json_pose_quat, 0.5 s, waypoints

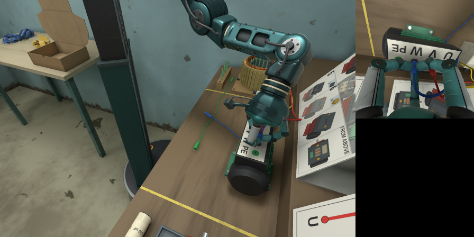R 283 -459 928, 5 2 -100, 81 58 5, 8, tips 0 -13 135, 10 6 135, -10 6 135. Base. Camera 14 -813 1355, 9 75 -65, 99 -16 -5
{"arm": {"position": [0.283, -0.459, 0.928], "rotation": [0.016, 0.456, 0.889, 0.021], "gripper": 0.008, "thumb": [0.000, -0.013, 0.135], "index": [0.010, 0.006, 0.135], "middle": [-0.010, 0.006, 0.135]}, "base": [0.000, 0.000, 0.000]}

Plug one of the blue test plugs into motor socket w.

{"arm": {"position": [0.282, -0.457, 0.914], "rotation": [0.012, 0.457, 0.889, 0.024], "gripper": 0.000, "thumb": [0.000, 0.000, 0.126], "index": [-0.007, -0.005, 0.120], "middle": [0.007, -0.005, 0.120]}}
